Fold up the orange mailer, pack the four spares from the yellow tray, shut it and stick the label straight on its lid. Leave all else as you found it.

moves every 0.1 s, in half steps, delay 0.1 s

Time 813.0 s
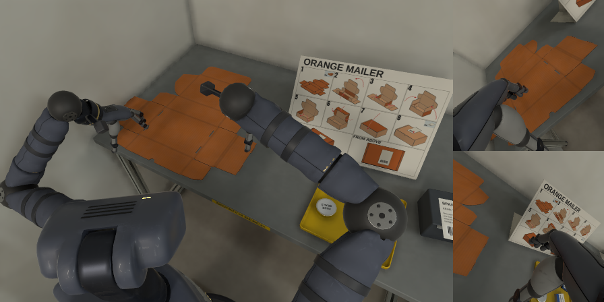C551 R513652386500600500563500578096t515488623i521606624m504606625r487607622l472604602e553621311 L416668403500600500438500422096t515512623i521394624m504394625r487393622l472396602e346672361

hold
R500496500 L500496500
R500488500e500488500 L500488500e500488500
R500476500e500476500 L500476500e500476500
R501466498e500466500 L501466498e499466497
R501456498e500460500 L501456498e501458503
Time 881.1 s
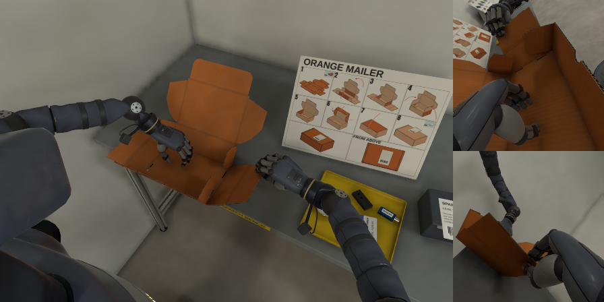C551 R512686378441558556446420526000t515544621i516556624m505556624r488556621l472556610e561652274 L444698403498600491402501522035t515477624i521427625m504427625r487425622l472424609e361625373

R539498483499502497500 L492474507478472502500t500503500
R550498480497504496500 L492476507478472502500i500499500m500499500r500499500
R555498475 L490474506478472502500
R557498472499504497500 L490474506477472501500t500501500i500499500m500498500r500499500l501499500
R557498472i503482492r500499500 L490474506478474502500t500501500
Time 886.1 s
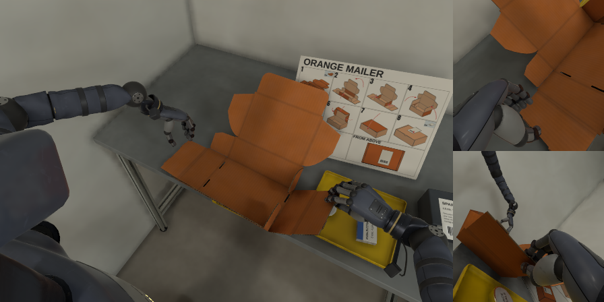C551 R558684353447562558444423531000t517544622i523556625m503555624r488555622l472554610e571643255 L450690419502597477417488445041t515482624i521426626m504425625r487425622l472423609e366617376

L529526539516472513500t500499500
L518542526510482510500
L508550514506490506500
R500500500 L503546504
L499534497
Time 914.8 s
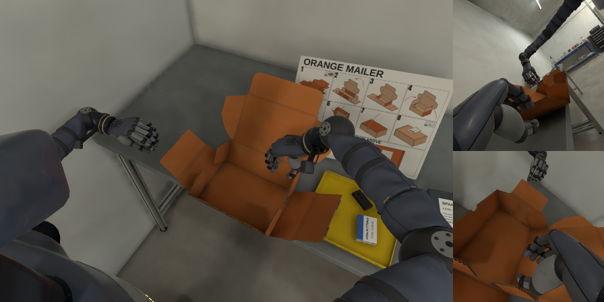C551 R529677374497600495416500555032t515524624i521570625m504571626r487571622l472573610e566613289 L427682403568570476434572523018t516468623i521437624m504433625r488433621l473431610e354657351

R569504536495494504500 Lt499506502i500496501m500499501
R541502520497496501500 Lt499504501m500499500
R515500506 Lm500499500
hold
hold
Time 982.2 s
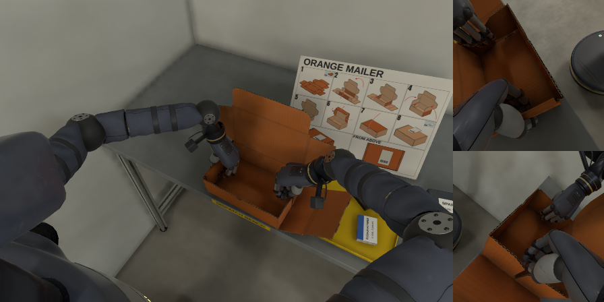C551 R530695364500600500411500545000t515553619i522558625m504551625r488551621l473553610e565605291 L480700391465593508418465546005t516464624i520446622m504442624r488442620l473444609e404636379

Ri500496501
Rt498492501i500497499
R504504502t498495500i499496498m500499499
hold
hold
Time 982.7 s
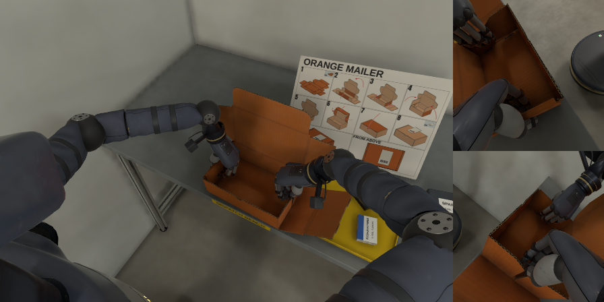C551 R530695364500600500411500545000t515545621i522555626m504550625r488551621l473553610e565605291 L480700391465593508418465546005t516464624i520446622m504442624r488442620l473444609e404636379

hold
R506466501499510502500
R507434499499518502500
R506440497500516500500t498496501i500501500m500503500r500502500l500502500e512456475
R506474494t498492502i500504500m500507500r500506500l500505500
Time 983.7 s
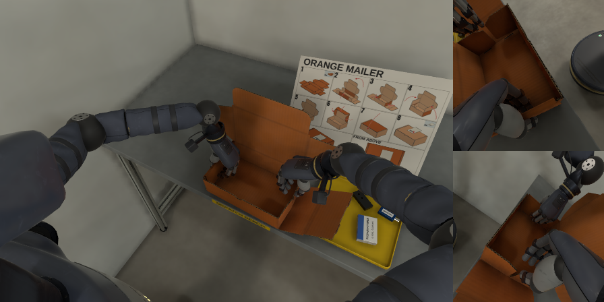C551 R532684361500600500416500554018t513530624i521563626m504562625r488562621l472563610e568596284 L480700391465593508418465546005t516464624i520446622m504442624r488442620l473444609e404636379

R503506499t501498500l500505500
R495522493499502502500
R490538485499504502500e508526493
R488538484e509524489
R492530486500502500500e506518494
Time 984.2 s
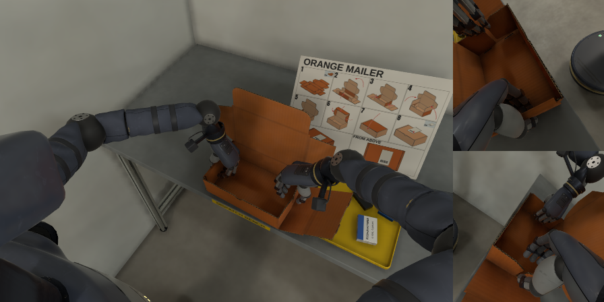C551 R531688358500600500416500555031t514523624i521569625m504569625r488570621l473571610e569599283 L480700391465593508418465546005t516464624i520446623m504442624r488442620l473444609e404636379

R497518494
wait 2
L499518502
hold
L499520502
R504504505
R505504507
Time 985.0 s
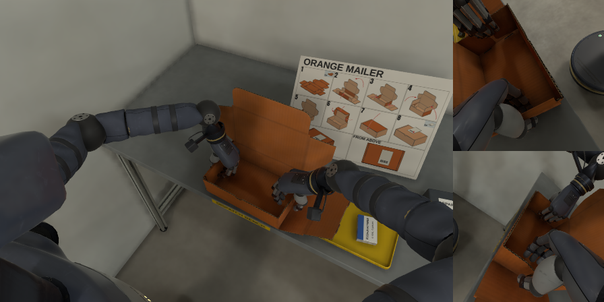C551 R530692356500600500417500555031t514523624i521569625m504569625r488570621l473572610e570601282 L480700391465593508418465546005t516464624i520446622m504442624r488442620l473444609e404636379

hold
hold
hold
R501504503t501504501i500495500m500495500r500496500l500495500
R499504502t501509501i500491500r500491500
R497504501500498500500t501510500i500495500m500495500r500496500l500495500
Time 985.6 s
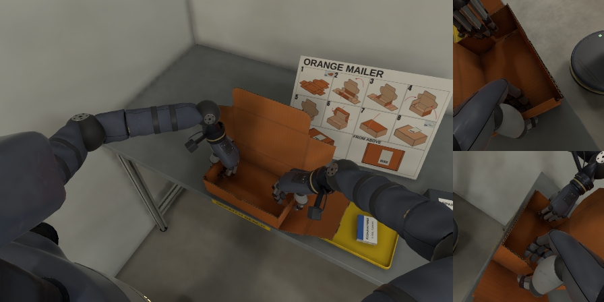C551 R530692357500600500417500555029t514524624i521569625m504568625r488569621l473571610e569601282 L480700391465593509418465546005t516464624i520446622m504442624r488442620l473444609e404636379

R499504502t500506500i500494500m500495500r500495500l500494500
R499506502t500505500i500495500m500495500r500495500l500494500
Rt500504500i500495500m500495500r500495500l500494500
Rt500505500i500494500m500495500r500495500l500494500
R501504503500498500500t500505500i500494500m500495500r500495500l500494500
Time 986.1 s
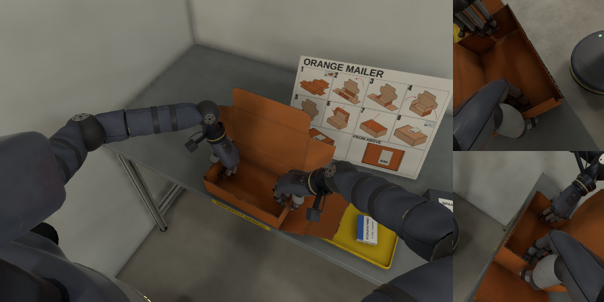C551 R529693356500600500416500555009t515534625i521558626m504560625r488559622l473561610e569602282 L480700391465593508418465546005t516464624i520446622m504442624r488442620l473444609e404636379

R502508505t500505500i500494500m500494500r500495500l500494500
R503512506t500506500i500495500m500494500r500495500
R502514508t500507497i499495498m500498499r500494500l500495499
R502516508t502521491i499489495m501496497
R504518509t504533482i498483491m501493495
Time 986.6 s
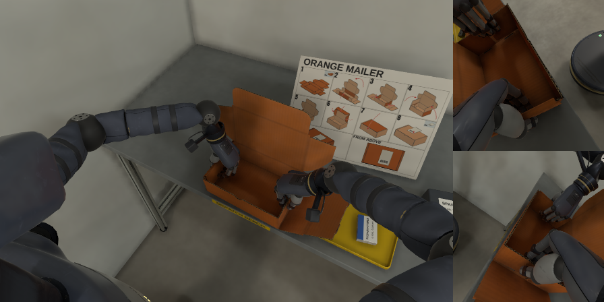C551 R529694357500600501416500554000t515538625i521553626m504553626r488552622l473553610e569603283 L480700391465593509418465546005t516464624i520446622m504442624r488442620l473444609e404636379

R504518509t505535481i498481490m501491495l500499500
Rt504533482m500490495r500499500
R505512503
hold
hold
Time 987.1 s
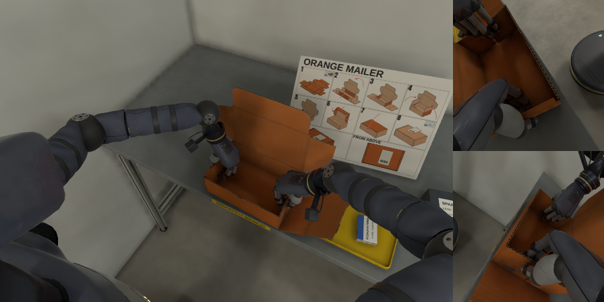C551 R529695358500600501416499554000t515541624i523552625m503555625r488548622l473550609e569604284 L480700391465593509418465546005t516464624i520445623m504442624r488442620l473444609e404636379

hold
L500524500505498512500
L500528500509498516500
L499532502510500519500
L499536502511500522500
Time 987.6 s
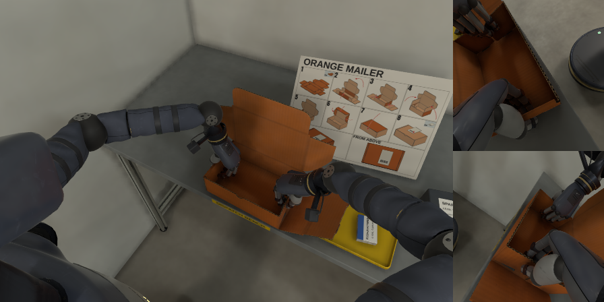C551 R529695358500600501416499554000t515541624i523552625m503555625r488548622l473550609e569604284 L480700391462592511419461545006t516465623i520445623m504441624r488441620l473444609e406636379

hold
Ri497480490m502489494
hold
L496534503508498518500
hold
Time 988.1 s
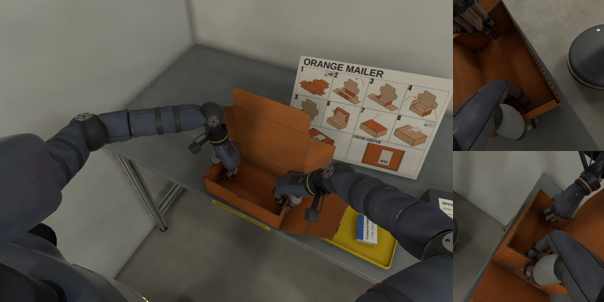C551 R529695358500600501416499554000t515542624i520552625m505555625r488548622l473550609e569605284 L480701391461591512420460545007t516465623i520445622m504441624r488441620l473444609e407635379

hold
R507506504t504525488i499485493m500491496
R509502505t501509497i500495498m500497499
R511498506t500499500i501501500m500501500r500501500l500501500
R510496508t501498500i501502500m500502500r500503500l500503500
R508496507t500497500i500503500m500503500r500504500l500504500e495480504
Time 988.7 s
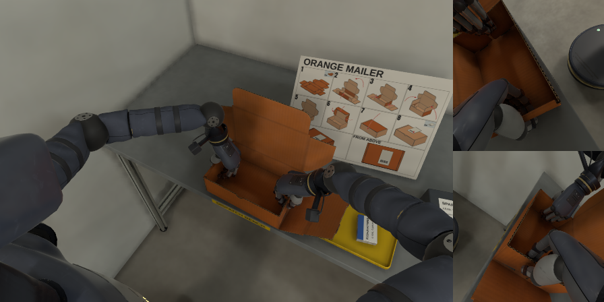C551 R530695357500600501416500554000t514540624i520554626m505555626r488549622l473551609e569604284 L480701391461591512420460544007t516465623i520445622m504441624r488441620l473444609e407635379

Rt500497500i500503500m500504500r500505500l500505500e490474515
R504504505497500501500t500493500i501508500m500506500r500510500l500509500e486470517
Rt500498500i501502500m499500500r500507500l500506500e485474519
R506502506t500491500i501508500m499507500r500511500l500510500
R508496507t500492500i500507500r500509500l500509500
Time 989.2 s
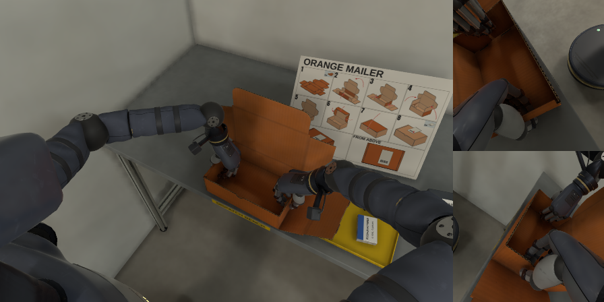C551 R530694357500600500416500554012t514534624i520561625m505561625r488559622l473560609e566598287 L480701391461591512420460544007t516465623i520445622m504441624r488441620l473444609e407635379

R509472505m500507500r500508500l500508500e508486482
R507440504500502500500i500503500m500503500e510470474
R496426507502508501500
R483428511503518504500
R472450514503528506500 L498532504502500513500
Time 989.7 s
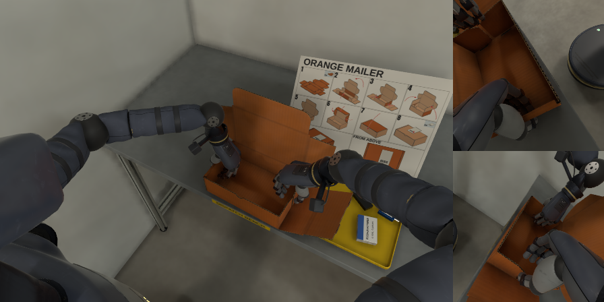C551 R530683358500600501417499556026t514526624i521567625m504568625r487568622l473569609e567591283 L480701391461591512420460544007t516465623i520445622m504441624r488441620l473444609e407635379

R465476517505534507500 L497528505495502504500
R463494518506538506500 L497524505489504499500
R463496518508538507500 L496520507486504497500
R468496517506530506500 L496520507487504495500
R478500511504520505500 L497518505491502495500
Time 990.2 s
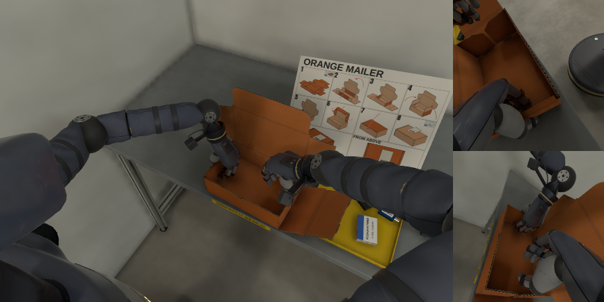C551 R519674361496600508441491580026t514526624i521568625m504568625r487568622l473569609e561577285 L480701391467594504419470551005t517464624i520446623m504443624r488443620l473445609e405638379

R486500508504514502500 L499518506493502496500
R488500509503514504500 L499516506492502498500
R485498510503514504500 L500516504493502496500
R481500510504518502500e490494510 L500514504492502493500
R471500511505526503500 L499512506488502489500
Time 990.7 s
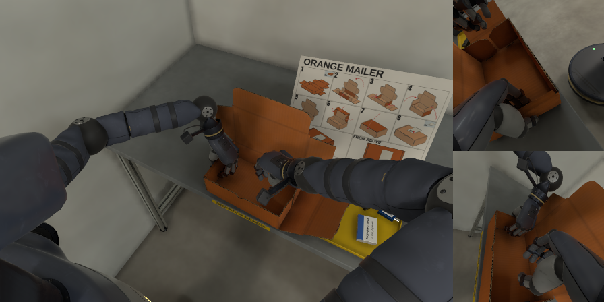C551 R515673363494599512453486587026t514526624i521568625m504568625r487568622l473569609e557573288 L480700391473596498419478555004t517463624i520445623m504443624r488443620l473445609e404639378

R462502511507536504500 L499508506482504483500
R453502511511538504500e495520522 L501506507480504482500
R448500512514536503500e503542524 L502506505484504484500t502469484i500515494
R447504510517534502500e510566528 L503506504490502492500
R447504510518534501500e506582535 Li500517493m501509496
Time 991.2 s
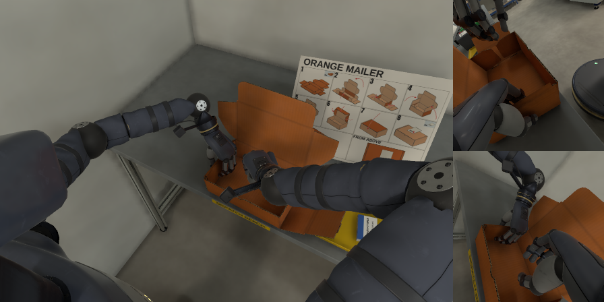C551 R504673366496598522479478595026t514526624i521568625m504568625r487568622l473570609e556578292 L480700392485598485419496559003t518461623i520443624m504443624r488443620l473445609e403642377

R447506510521534500500e490580547
R446506511521534500500
R441506511521532500500e452572563
R439510512521532500500m500499500r500499500e447594560
R436518517519534499500e437614557 Le500500500
